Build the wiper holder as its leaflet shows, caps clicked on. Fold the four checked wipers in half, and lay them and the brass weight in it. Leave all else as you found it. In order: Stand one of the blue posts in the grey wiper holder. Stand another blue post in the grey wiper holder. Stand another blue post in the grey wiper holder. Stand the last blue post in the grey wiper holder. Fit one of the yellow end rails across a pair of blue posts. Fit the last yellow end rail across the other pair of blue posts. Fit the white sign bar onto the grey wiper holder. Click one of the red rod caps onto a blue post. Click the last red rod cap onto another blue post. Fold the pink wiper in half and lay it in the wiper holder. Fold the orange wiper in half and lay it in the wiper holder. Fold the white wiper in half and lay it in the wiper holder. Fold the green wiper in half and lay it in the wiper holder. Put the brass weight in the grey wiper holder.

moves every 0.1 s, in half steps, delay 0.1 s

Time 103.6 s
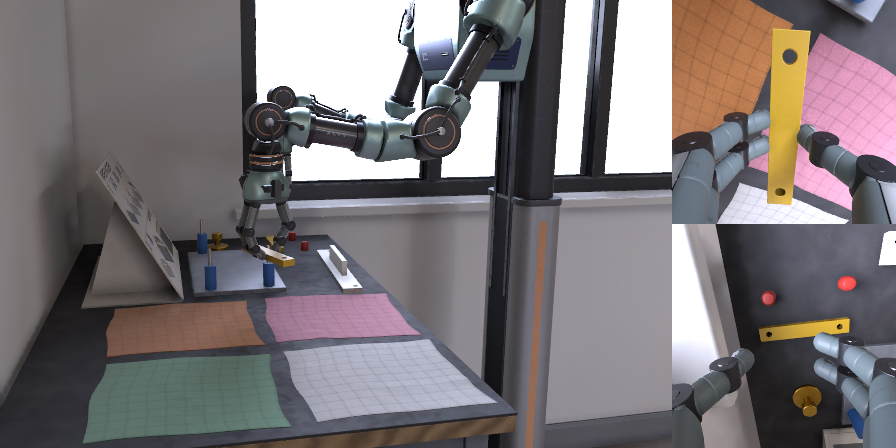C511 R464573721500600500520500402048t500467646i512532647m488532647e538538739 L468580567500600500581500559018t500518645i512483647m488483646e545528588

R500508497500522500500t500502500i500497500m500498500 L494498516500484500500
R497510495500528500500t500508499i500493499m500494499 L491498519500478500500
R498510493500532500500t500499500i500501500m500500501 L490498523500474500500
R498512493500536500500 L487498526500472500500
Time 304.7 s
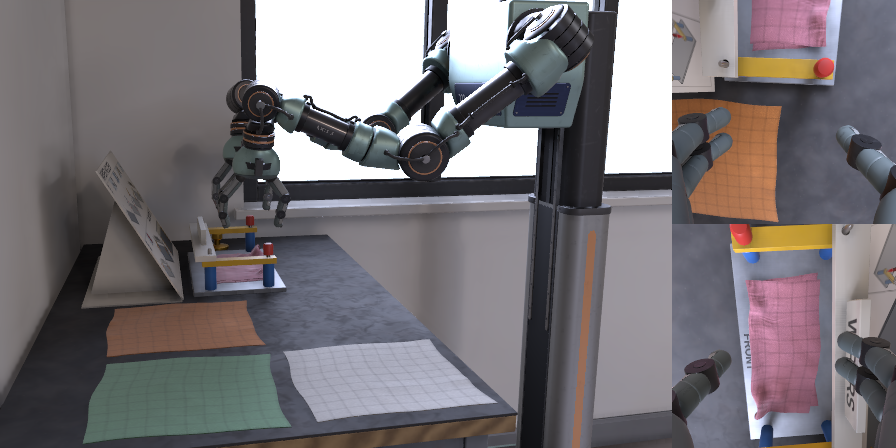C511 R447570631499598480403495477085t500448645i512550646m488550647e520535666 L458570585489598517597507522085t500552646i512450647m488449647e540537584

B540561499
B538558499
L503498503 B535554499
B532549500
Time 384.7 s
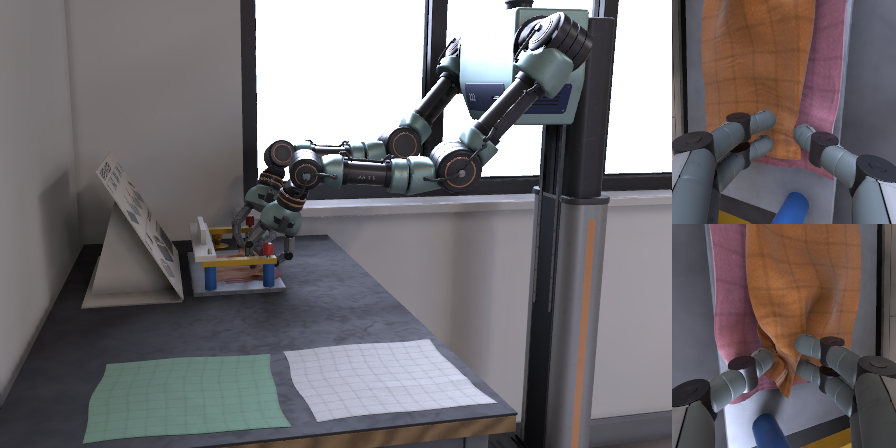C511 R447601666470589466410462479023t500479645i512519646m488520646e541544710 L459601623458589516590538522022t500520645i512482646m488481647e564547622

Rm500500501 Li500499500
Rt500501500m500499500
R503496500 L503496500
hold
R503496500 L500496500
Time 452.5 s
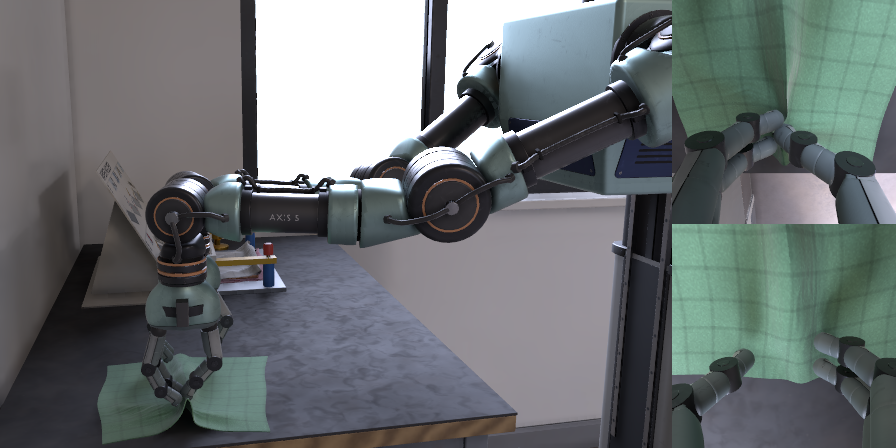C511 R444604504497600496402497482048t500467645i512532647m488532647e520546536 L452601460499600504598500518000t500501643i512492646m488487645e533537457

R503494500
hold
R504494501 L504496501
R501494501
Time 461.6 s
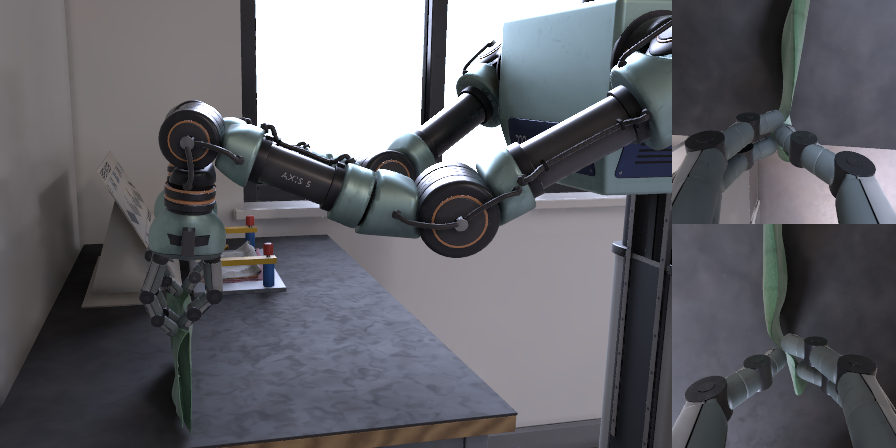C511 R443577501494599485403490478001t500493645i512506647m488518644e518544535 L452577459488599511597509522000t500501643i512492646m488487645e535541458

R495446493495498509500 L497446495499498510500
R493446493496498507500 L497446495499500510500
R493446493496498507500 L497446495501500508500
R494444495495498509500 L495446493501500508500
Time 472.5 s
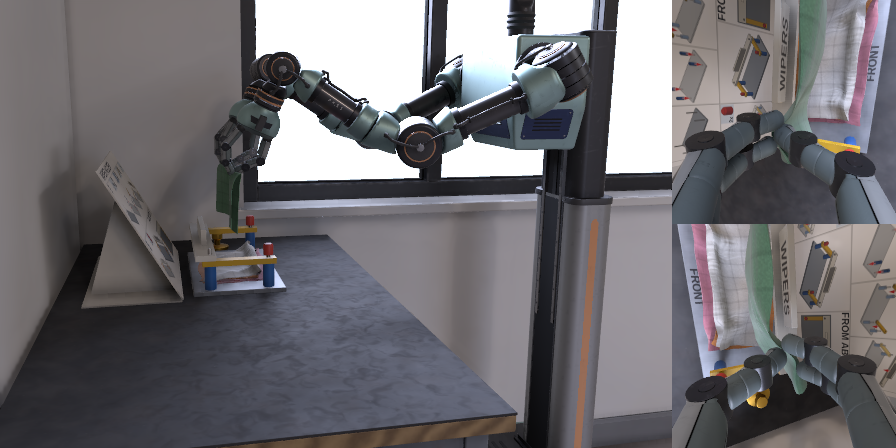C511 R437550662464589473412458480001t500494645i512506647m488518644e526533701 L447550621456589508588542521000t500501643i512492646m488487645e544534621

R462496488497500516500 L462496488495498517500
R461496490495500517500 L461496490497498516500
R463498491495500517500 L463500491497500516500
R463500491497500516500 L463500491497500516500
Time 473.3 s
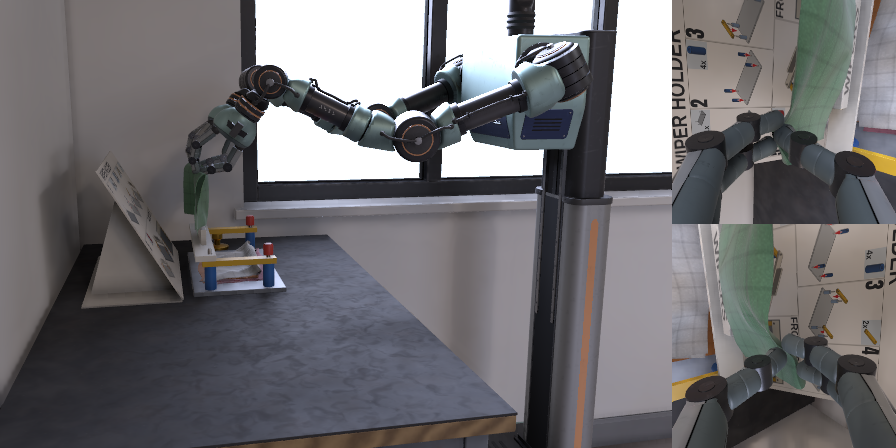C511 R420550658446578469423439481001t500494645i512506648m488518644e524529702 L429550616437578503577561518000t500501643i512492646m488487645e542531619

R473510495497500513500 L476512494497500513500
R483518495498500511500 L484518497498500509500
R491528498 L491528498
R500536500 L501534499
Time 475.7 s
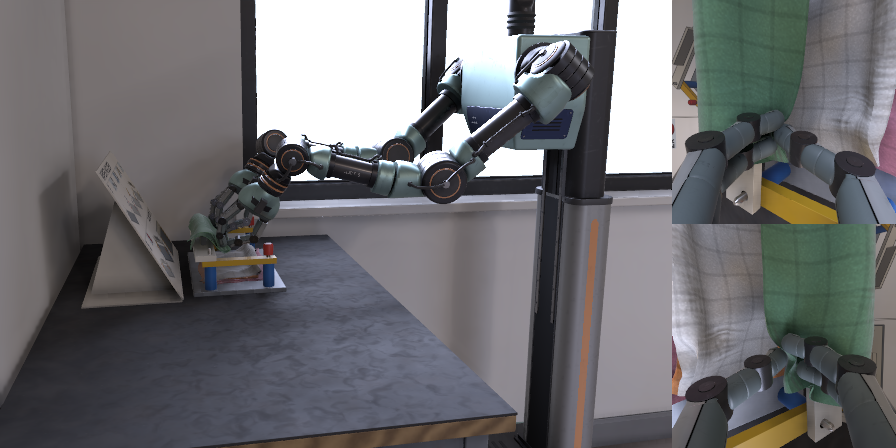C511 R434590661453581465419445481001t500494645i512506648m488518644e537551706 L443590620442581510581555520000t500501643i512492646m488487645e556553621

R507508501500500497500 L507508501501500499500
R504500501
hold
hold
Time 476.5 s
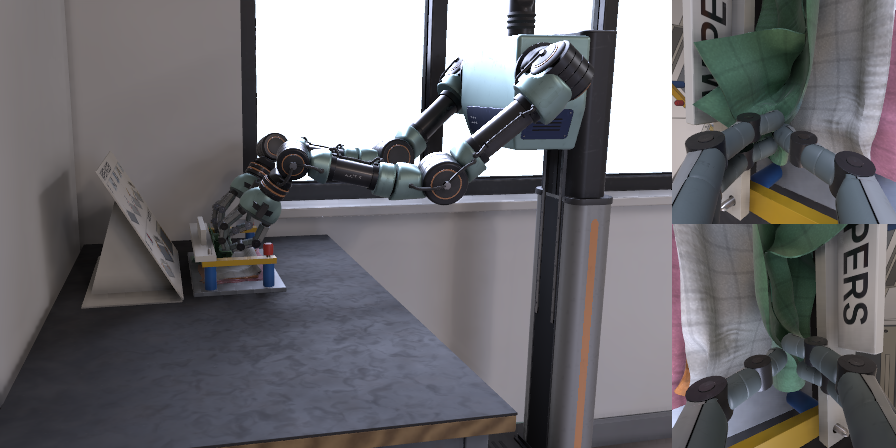C511 R435592661455582465418446480001t500494645i512506648m488518644e537551706 L444592620443582511582554520000t500501643i512492646m488487645e557553621

hold
hold
hold
hold
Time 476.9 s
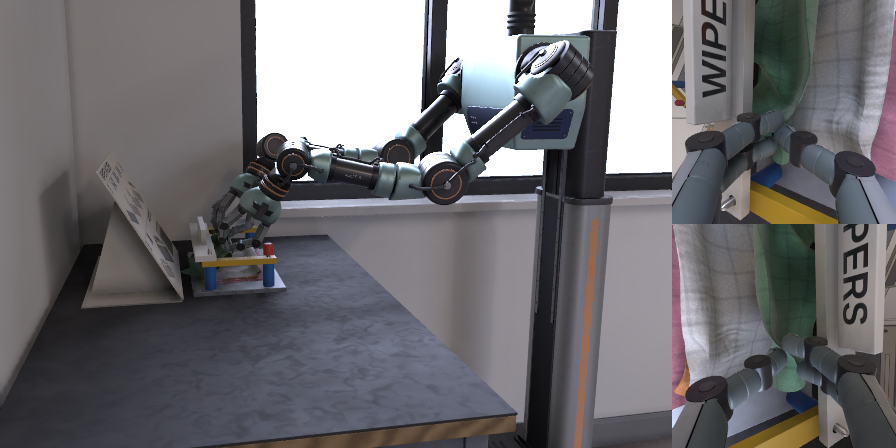C511 R435592661455582465418446480001t500494645i512506648m488518644e537551706 L444592620443582511582554520000t500501643i512492646m488487645e557553621

hold
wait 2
R507500501 L507498501
R511500502 L511500502501500499500
R516502503500500497500 L516502503
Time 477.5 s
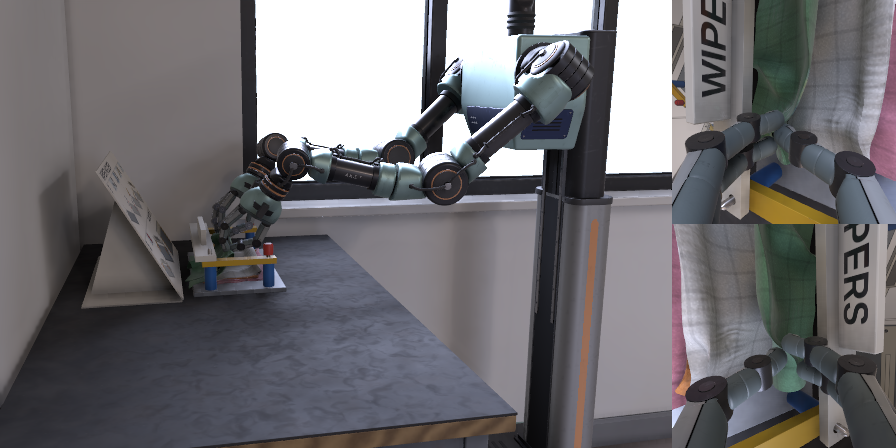C511 R435592661455582465418446480001t500494645i512506648m488518644e537552706 L445592620443582511582554520000t500501643i512492646m488487645e557554621

R519502506501500496500 L519502503501502496500
R522504506500500494500 L523502504501502496500
R523504507500500494500 L523502504501502496500
R524504506500498494500 L526504507502500494500
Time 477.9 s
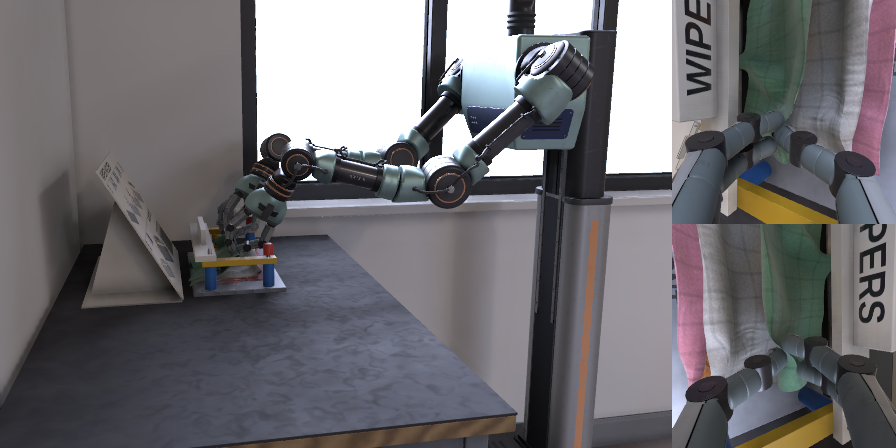C511 R438593662457583465416449481001t500494645i512506648m488518644e539554706 L449593621446583512583552520000t500501643i512492646m488487645e559555621

R524502506501498496500 L524502506502500494500
R524502506501500493500 L524502506501500493500
R524502506501500493500 L524502506502502491500
R524502506502500491500 L522500506504500493500
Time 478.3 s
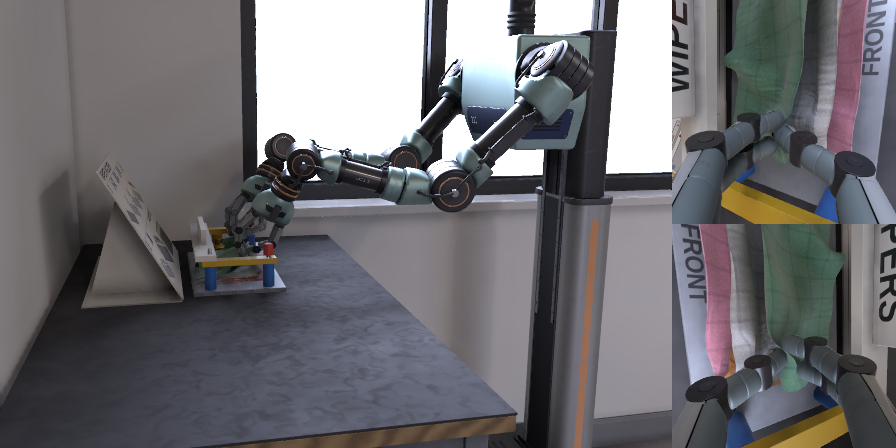C511 R443594664461585465414453480001t500494645i512506648m488518644e542556707 L453594622450585513586547520000t500501643i512492646m488487645e561557622

R520500504501500493500 L520500504502500494500
R516498503501500493500 L517500505502500494500
R513500503 L513500503
R507498504 L509500502
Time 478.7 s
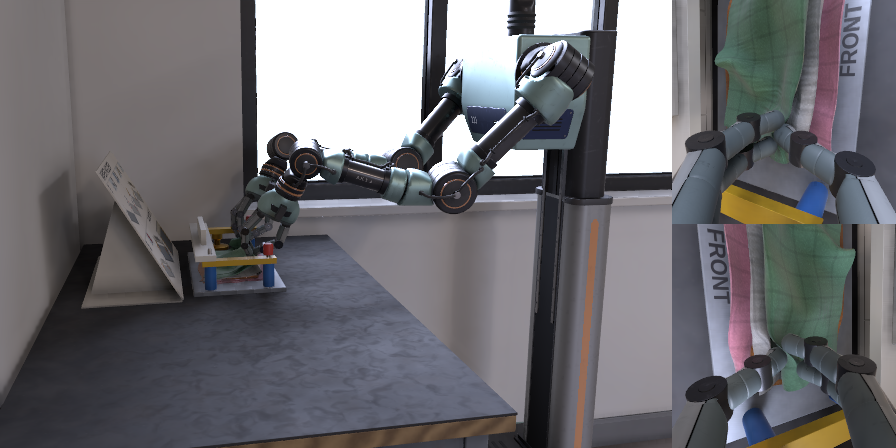C511 R447595664465587466412457479001t500494645i512506648m488518644e543557707 L457594623453587515588543521000t500501643i512492646m488487645e562558623

hold
hold
R503498500
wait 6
Rt500505497i500492496m500501500 Lt500498499i500506498m500499500
R503498500500500497500t500491500i500506499m500507501 L501498499500500497500t500513502i500493500m500491501
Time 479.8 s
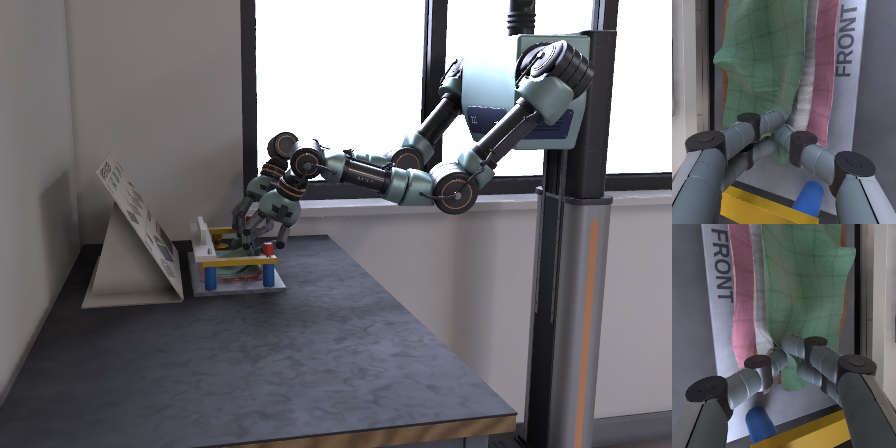C511 R447595665466587466412457479001t500494645i512506648m488518644e543557707 L457595623454587515588543521000t500501643i512492646m488487645e562559623

Rt500477501i500521499m500513502 Lt500528502i500480500m500483502
R500498500t500474502i500524500m500513502 L500498500500500497500t500531502i500476500m500482502
R500500500501498499500t500481501i500521500
Rt500491500 L501498501501500499500t500510500
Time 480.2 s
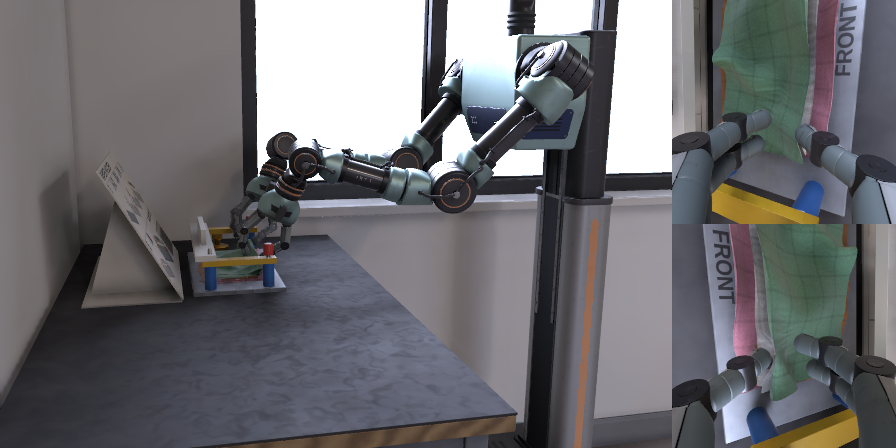C511 R447595665467588466411458479031t500476646i512521647m488528646e542557707 L457595623455588515589541521030t500523646i512478647m488474646e562558622

R501498501500500497500 L501498501501500499500
L500498500500500497500
R500498500500500497500
R501500499 L501500499501500499500
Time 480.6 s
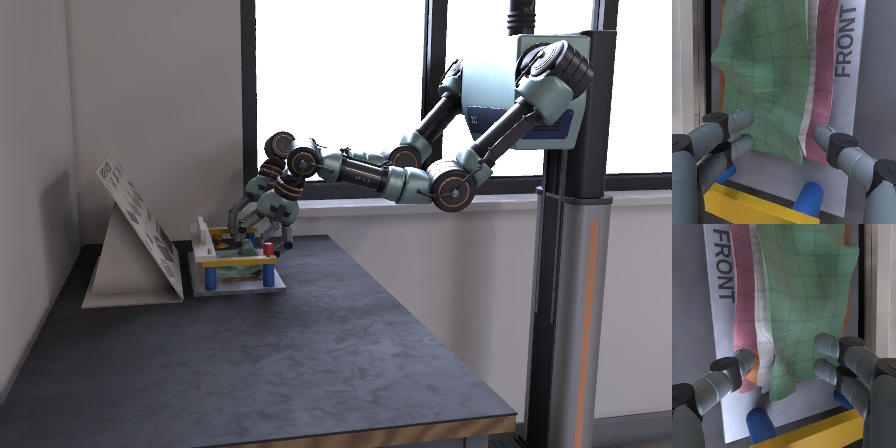C511 R447595665468588466411460479047t500467646i512532647m488532647e541556707 L457595623456589516589540521048t500533646i512468646m488468647e561557622

R503500500501500499500 L503500500501500499500
R503500500501500499500
R503498500500500497500 L501498501500500497500
R500498500
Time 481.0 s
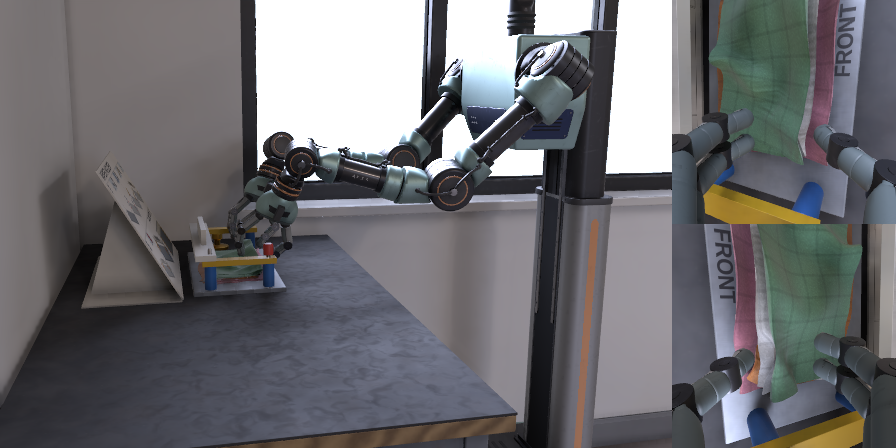C511 R447596664470589466410461478048t500467646i512532647m488532647e541555707 L457595623458589516590539521048t500533646i512468646m488468647e560557622

R500498500501500499500 L500500500500500497500
R501496501501500499500t500498500i500502500m500502500 L501498499t500504500i500496500m500496500
R504486501 L501490499501500499500t500506500i500494500m500494500
R504472501 L504482501
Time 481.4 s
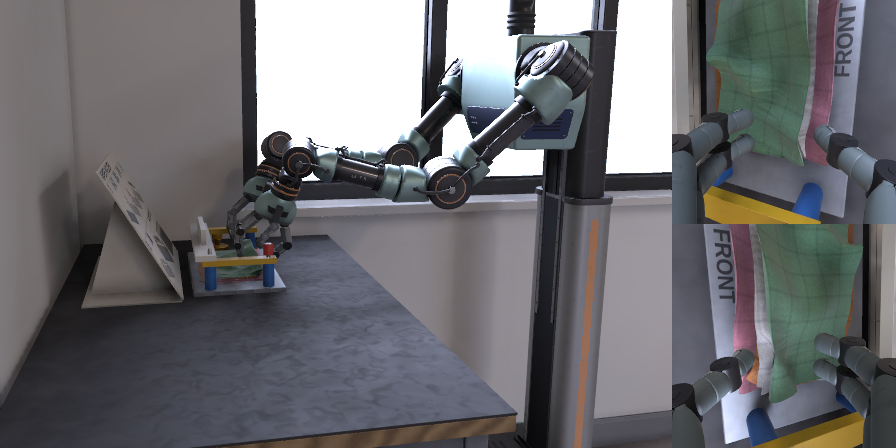C511 R447595664471590467410463478048t500467646i512532647m488532647e540554707 L457595623459590516590537521049t500534646i512467646m488467647e559556621

R507454501 L504474501
R507440501 L506468502
R510434504 L507462501
R509438505500498500500 L507460501
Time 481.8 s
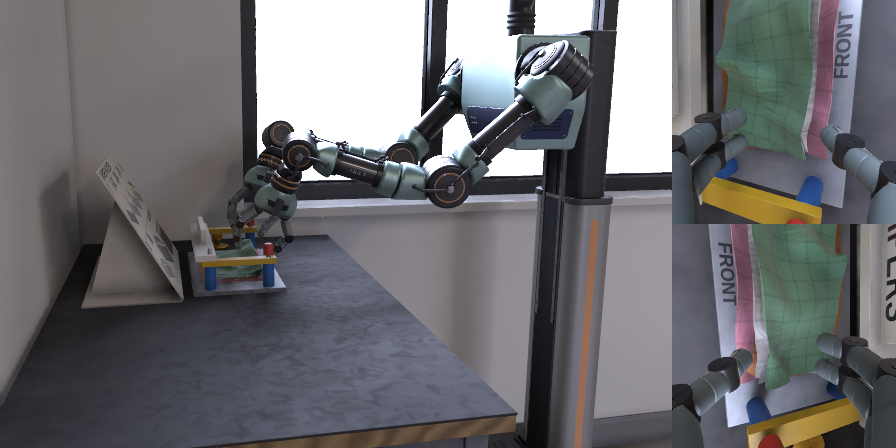C511 R448588665471590467410463478051t500465646i512534646m488533647e539554706 L457591623460590517591537522059t500539646i512462646m488463647e559555621

R506446511503492500500 L507458501
R504460517508484499500 L507458501
R501476523510476501500 L508460499
R500486524511474502500 L511466497
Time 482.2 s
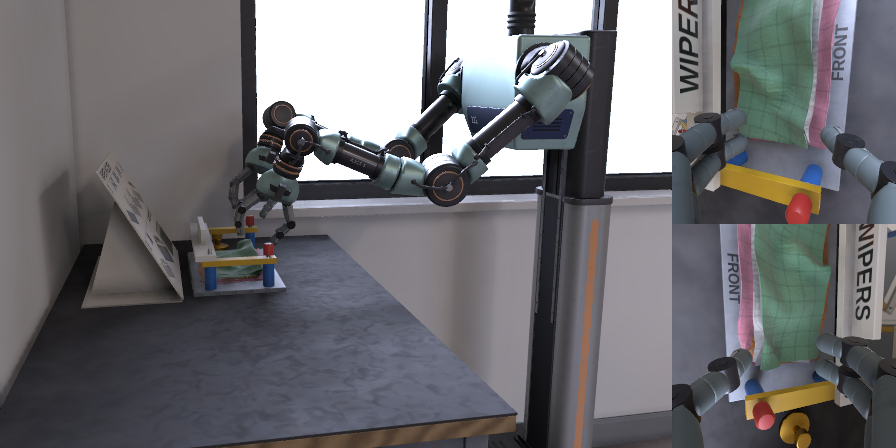C511 R449577667473591467411463472051t500465646i512534646m488533647e537551706 L458583623460590517590537522059t500539646i512462646m488462647e558554622

R500490527513474501500 L515468492
R500490527513474501500 L519472490497498500500
R500490527511472502500 L523476486496496499500
R502492528511472502500 L527480484496494499500
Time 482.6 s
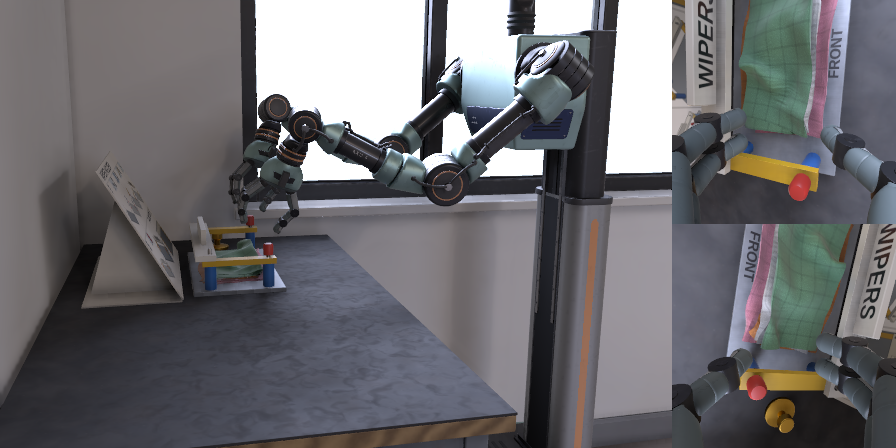C511 R448575672478593470418466454051t500465646i512534646m488533647e533549709 L461577621459590516590537522059t500539646i512462646m488462647e558554622

R502490528513474501500 L529482480494494500500
R500488527513474501500 L530486478
R502490525511474502500 L531486477496496499500
R502492525511474502500 L531486477496494499500
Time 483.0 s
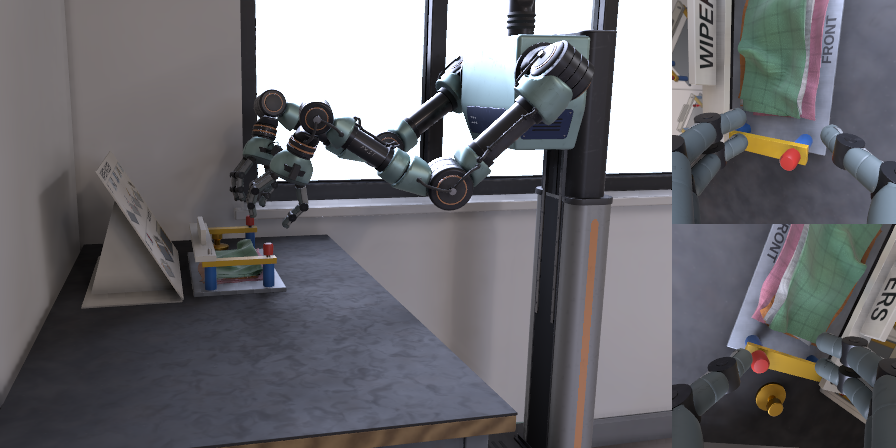C511 R448573678483595475429470436051t500465646i512534646m488533647e531546711 L466573617459590512589538524059t500539646i512462646m488462647e560557622

R500490527513474503500 L533486478494494500500
R500488527514474502500 L533486478494494500500
R502490525513474501500 L533486478496494499500
R502490525513472501500 L531484477496494499500
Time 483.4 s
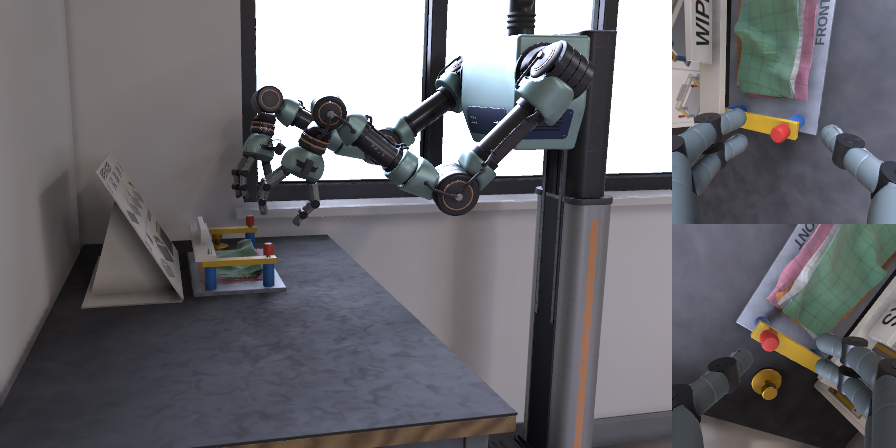C511 R448572683485597480443475422051t500465646i512534646m488533647e529545712 L472571613458591507588539526059t500539646i512462646m488462647e563560622

R500492527511474502500 L531486477496496499500
R500492527511474502500 L531486477496496499500
R500490527511474502500 L533486478497494500500
R502490525513474501500 L531486480496494502500
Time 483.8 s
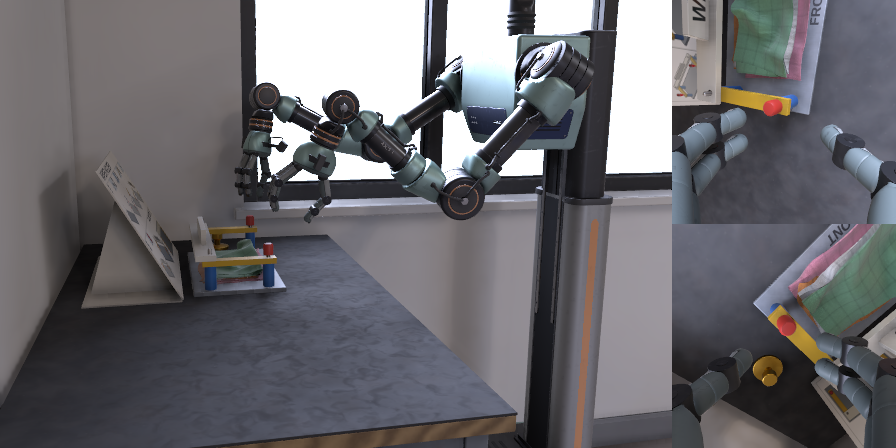C511 R448571689487598486459482410051t500465646i512534646m488533647e527543714 L478568608459591503588539528059t500539646i512462646m488462647e566562620

R502490525513474501500 L530486478494494500500
R502490525511474502500 L530484478496494499500
R502490525511476502500 L530486478496496499500
R501492523511478502500 L527488481496496499500
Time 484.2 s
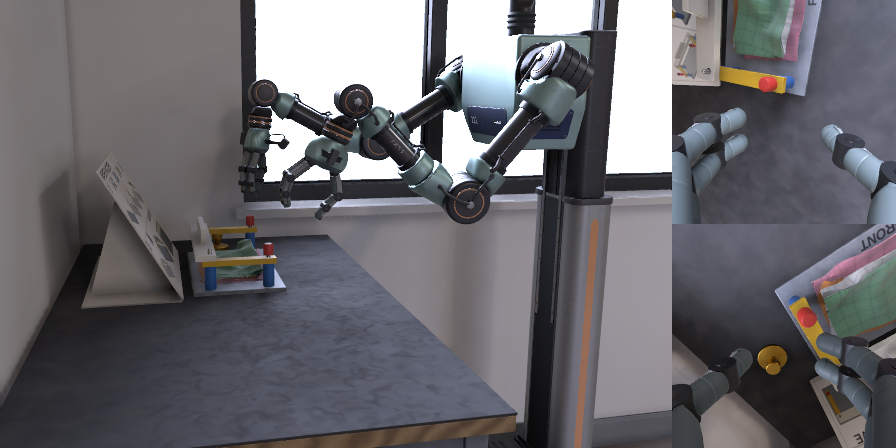C511 R447569694489599492477490403051t500465646i512534646m488533647e526542715 L484566603458591498586540531059t500539646i512462646m488462647e568563619

R502492518509482502500 L522490485
R502494513506486500500 L518492489
L511496494500498500500
hold
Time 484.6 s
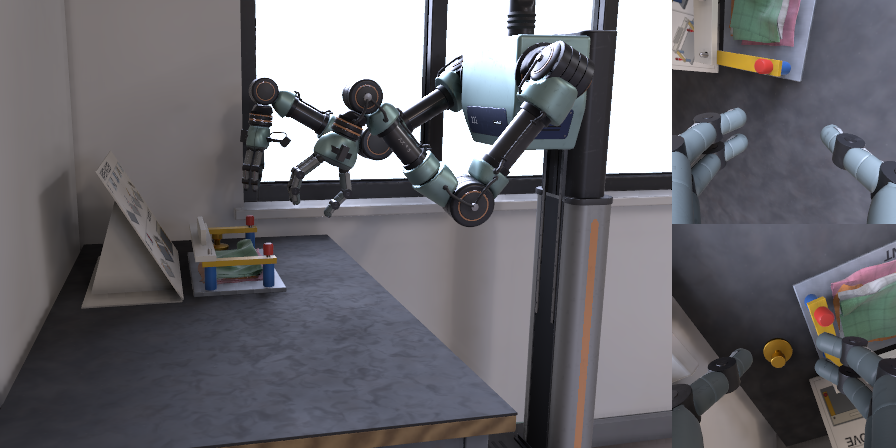C511 R447568698489599497490496401051t500465646i512534646m488533647e526541716 L489564600459591496586540532059t500539646i512462646m488462647e570565616

R504498501501500501500
hold
R503498500
B501501500
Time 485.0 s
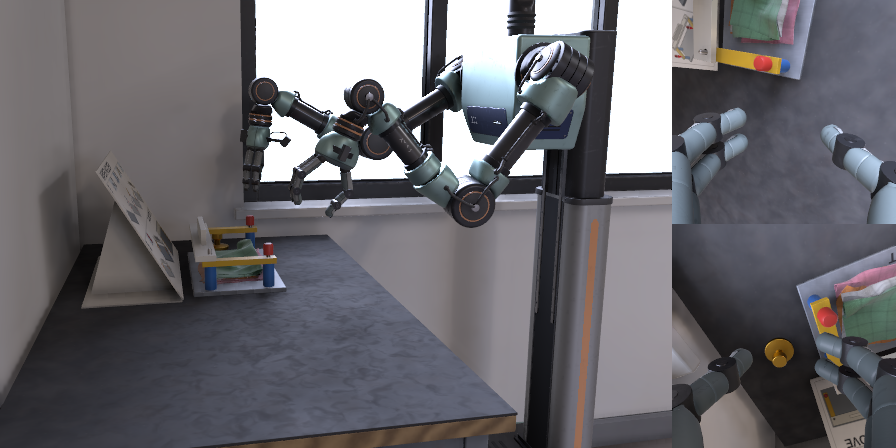C511 R447568698489599498492497400051t500465646i512534646m488533647e526542716 L489564599459591495586540532059t500539646i512462646m488462647e570565616

B507506501
B519516502
L498500496500500500500 B531526502
B539532503
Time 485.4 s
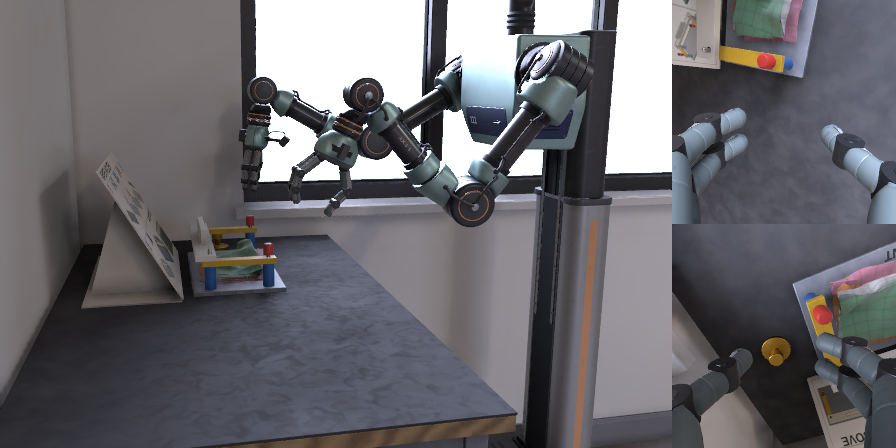C511 R446567696488599497492496400051t500465646i512534646m488533647e523541712 L488563597458591495585541532059t500539646i512462646m488462647e567565613

B540533504
B534528503
B523519502
hold
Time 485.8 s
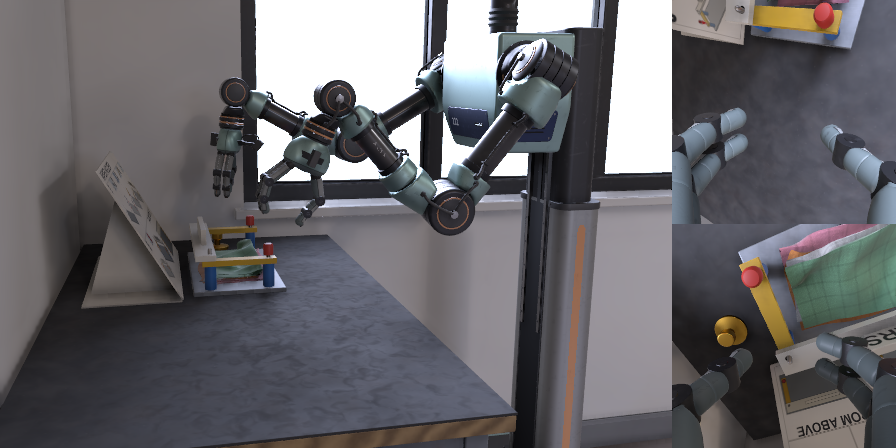C511 R431569676489599498493497400051t500465646i512534646m488533647e510541695 L473565578459591495585540533059t500539646i512462646m488462647e555565597

hold
hold
hold
hold
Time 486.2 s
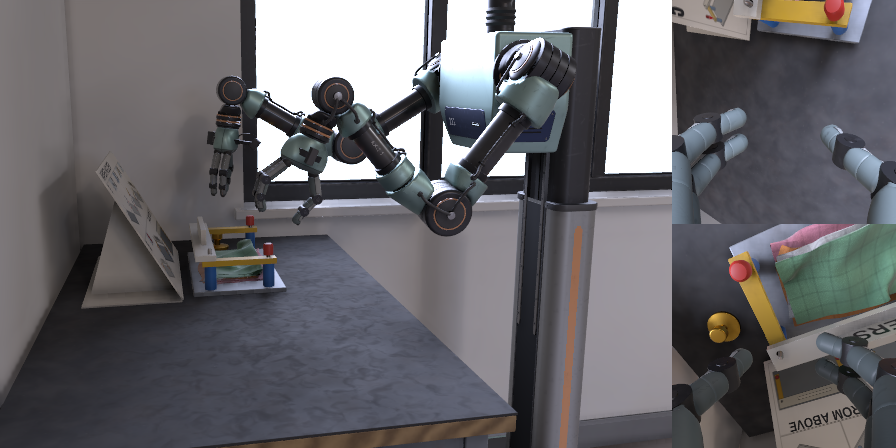C511 R431567675488599497493496400051t500465646i512534646m488533647e508542693 L474563577459591495585541533059t500539646i512462646m488462647e554565595

hold
hold
hold
hold
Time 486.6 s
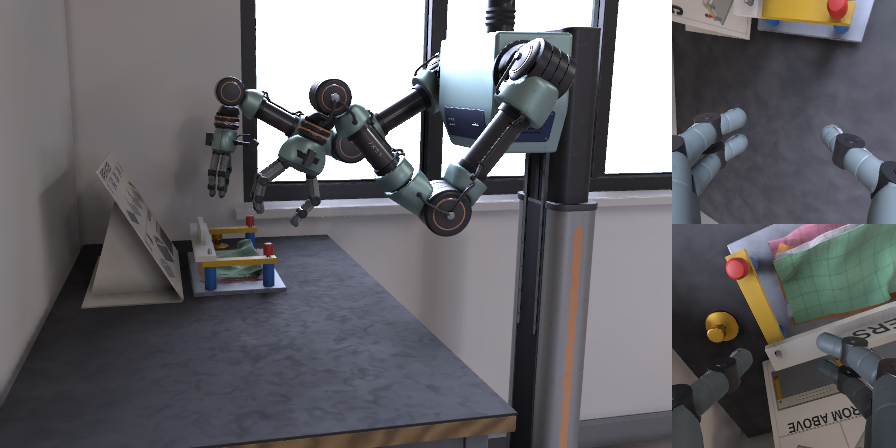C511 R430568674489599498493497400051t500465646i512534646m488533647e508541693 L473564576459591495585540533059t500539646i512462646m488462647e554565594

hold
R501498501t500501500i500499500m500499500
R498500511501498499500t500503500i500498500m500498500
R496502523500496497500t500507499i500495500m500495500
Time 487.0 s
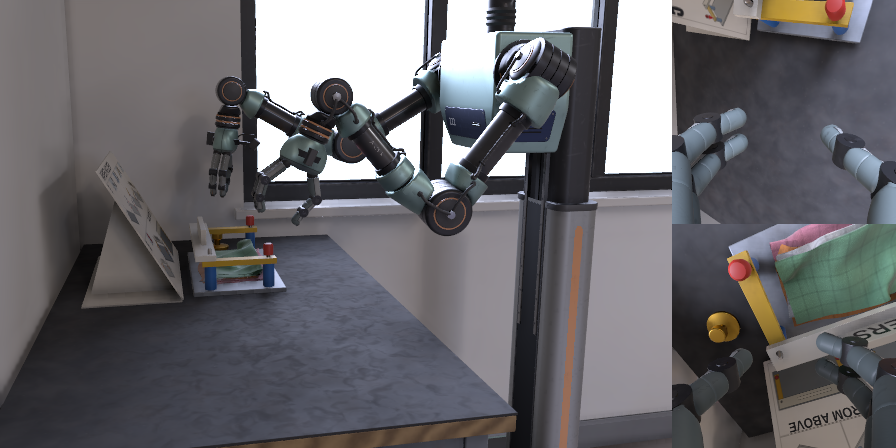C511 R430568675489599497493497400051t500465646i512534646m488533647e508541693 L473564577459591495585540533059t500539646i512462646m488462647e554565594

R492504539501492496500t500501500i500499500m500499500
R489506552501490496500
R486508557502490494500
R485508562502490494500m500501500
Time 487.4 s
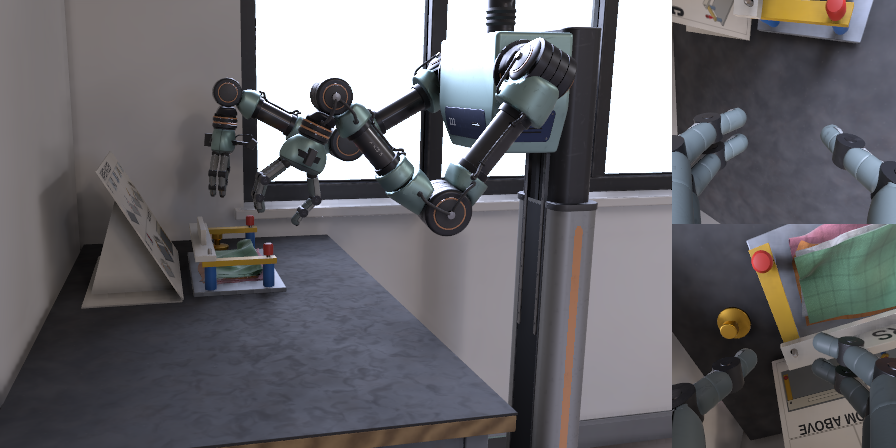C511 R428569682492600498498498400046t500469645i512531647m488531647e506540698 L473564577459591495585540533059t500539646i512462646m488462647e554565594

R485508562502488494500t500499500
R485510562501488493500
R488516556502488491500
R489524549504488493500
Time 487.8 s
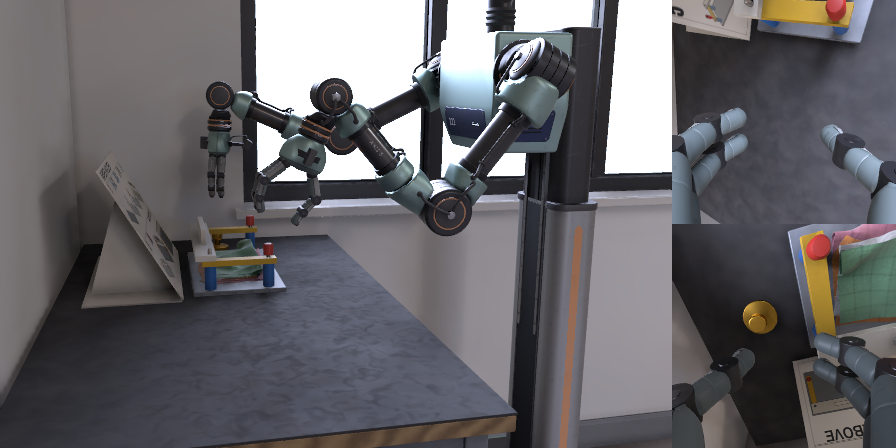C511 R425571694497600499505499400048t500467646i512532647m488532647e503536705 L473564577459591495585540533059t500539646i512462646m488462647e554565594

R492532536
R496540526
R501550514500500500500
R502556507
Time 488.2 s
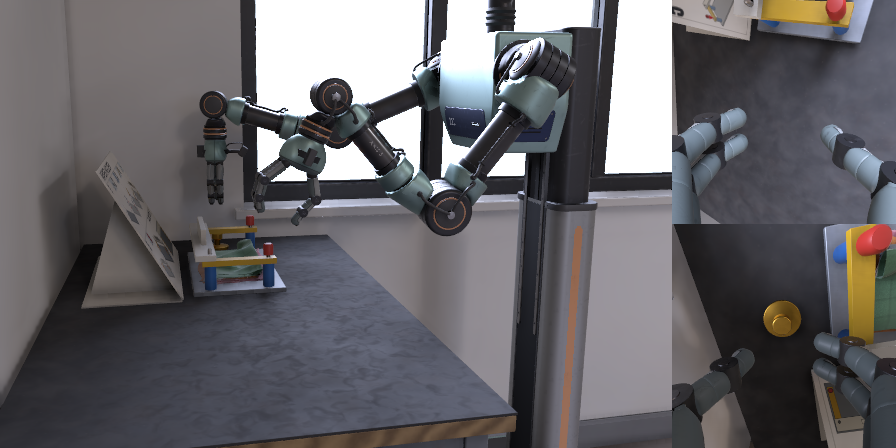C511 R423578702500600500511500401048t500467646i512532647m488532647e501533709 L473564577459591495585540533059t500539646i512462646m488462647e554565594

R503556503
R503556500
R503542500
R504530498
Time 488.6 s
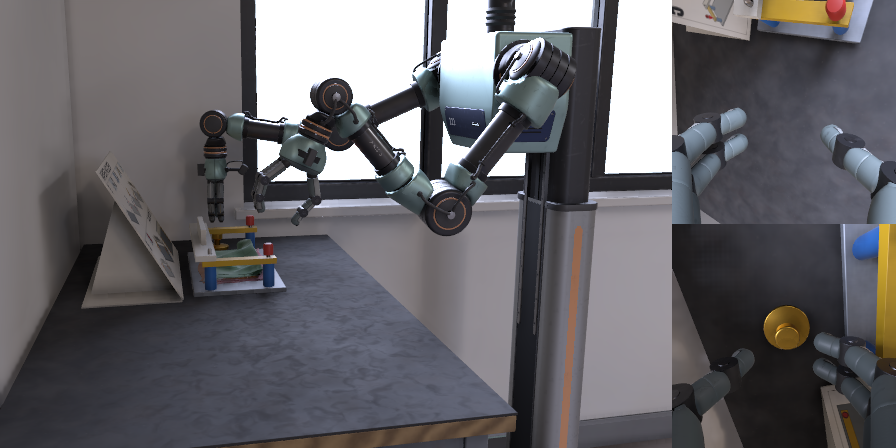C511 R422590703501600500511500401048t500467646i512532647m488532647e502534709 L473564577459591495585540533059t500539646i512462646m488462647e554565594

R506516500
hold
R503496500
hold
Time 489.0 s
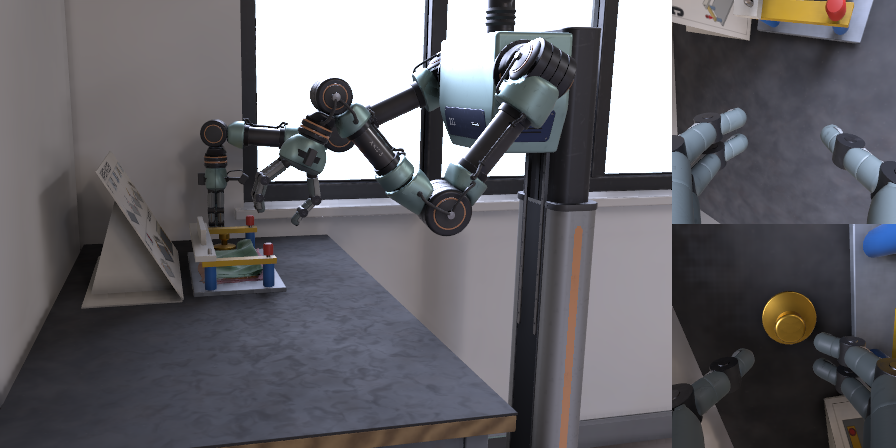C511 R423595703500600500511500401048t500467646i512532647m488532647e502535709 L473564577459591495585540533059t500539646i512462646m488462647e554565594

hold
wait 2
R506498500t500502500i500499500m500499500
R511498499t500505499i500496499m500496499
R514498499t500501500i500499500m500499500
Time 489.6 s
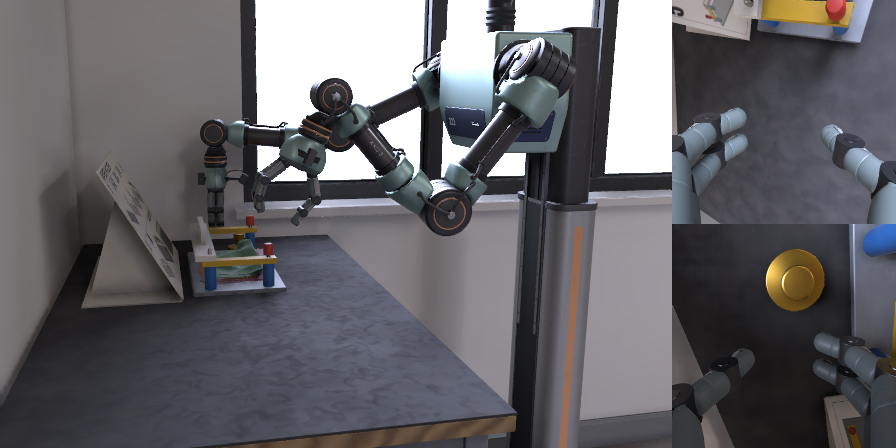C511 R422595703500600500511500401048t500467646i512532647m488532647e502535709 L473564577459591495585540533059t500539646i512462646m488462647e554565594

R514498499t500505499i500496500m500496500
R514500499t500501500i500498500m500498500
R516500500t500503500
R516500500t500499500i500501500m500501500
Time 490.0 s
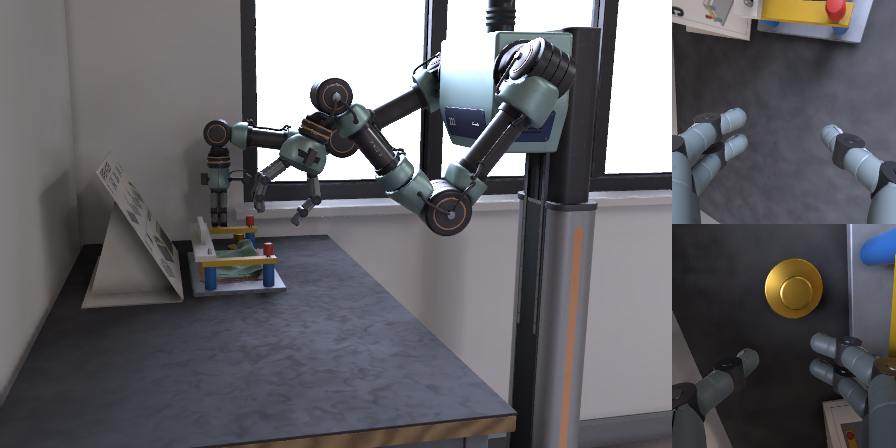C511 R425595703500600500511500401040t500471645i512529646m488528646e504539709 L473564577459591495585540533059t500539646i512462646m488462647e554565594

R514498499i500500501m500500501
R515498498
R515498498i500499500
R517500499
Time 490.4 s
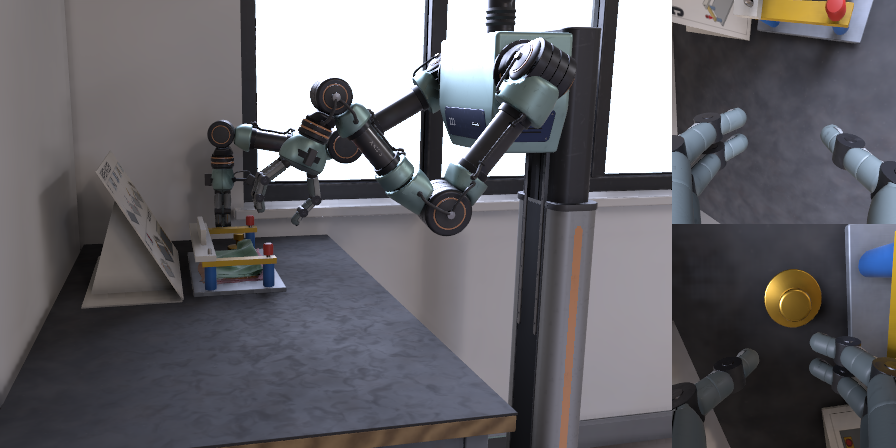C511 R427595703500600500511500401041t500471645i512529647m488528647e507543710 L473564577459591495585540533059t500539646i512462646m488462647e554565594

R516500500500502500500
R514500499m500500499
R514500499
R515498498
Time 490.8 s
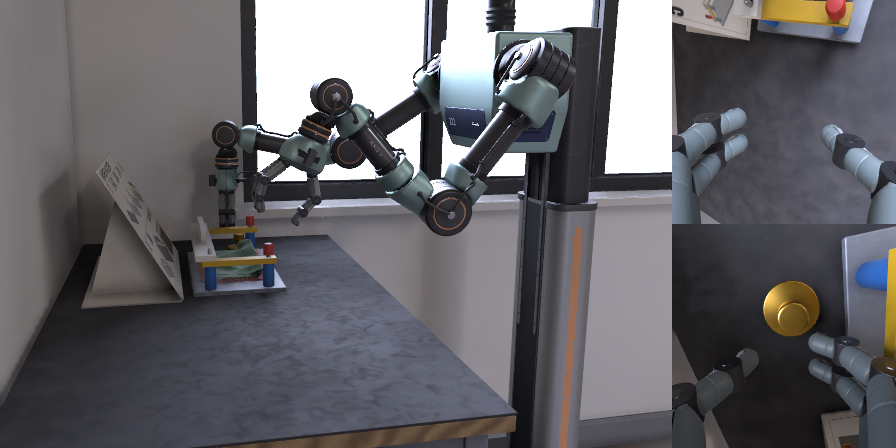C511 R430596703500600500510500400040t500471645i512528646m488528647e509546711 L473564577459591495585540533059t500539646i512462646m488462647e554565594

R514498499
R514500499
R514500499
R517500499
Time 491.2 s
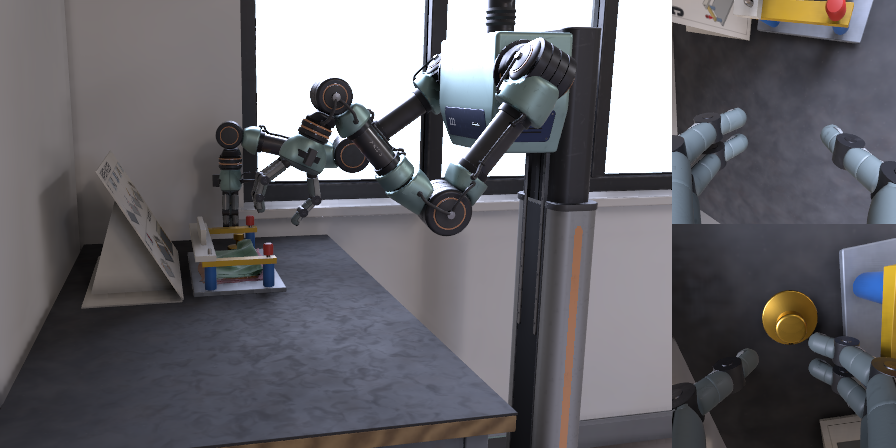C511 R432596702500600500510500400040t500471645i512528646m488528646e511549711 L473564577459591495585540533059t500539646i512462646m488462647e554565594

R514502499
R514502499
R514504499
R511504499
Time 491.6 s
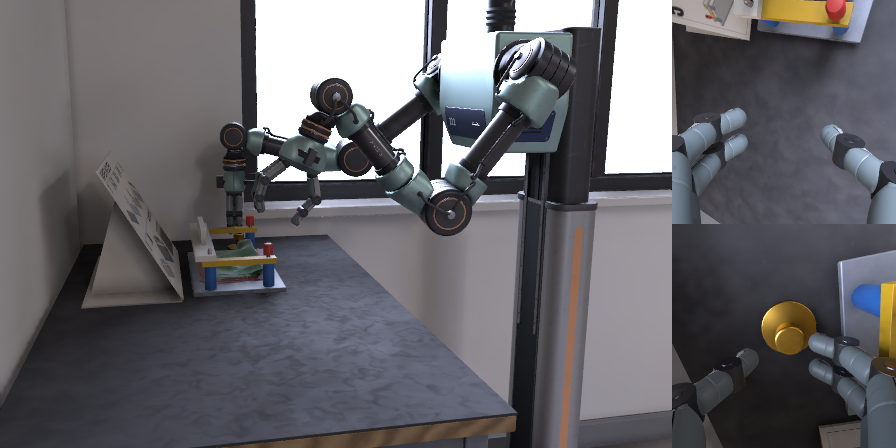C511 R435597702500600500510500400040t500471645i512528646m488528646e513551711 L473564577459591495585540533059t500539646i512462646m488462647e554565594

R508506499500502500500
R507508498
R507510498
R504510498
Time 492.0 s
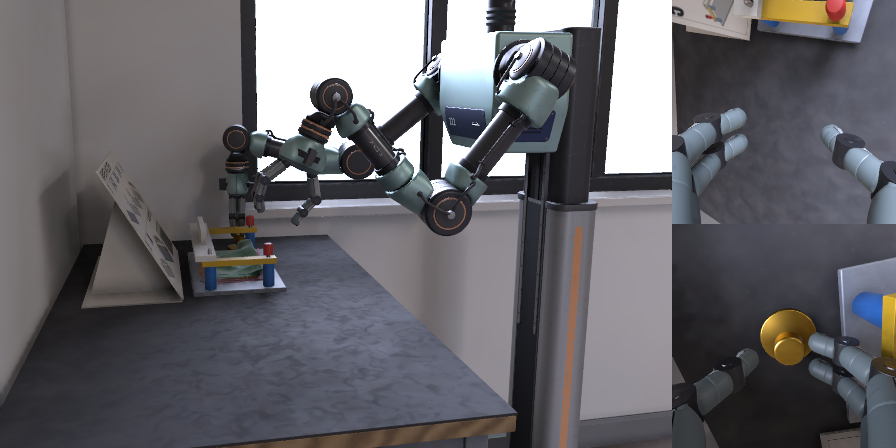C511 R436598702500600500509500400040t500471645i512528646m488528646e515553712 L473564577459591495585540533059t500539646i512462646m488462647e554565594

R503510500
R503508500
R503508500
R503508500
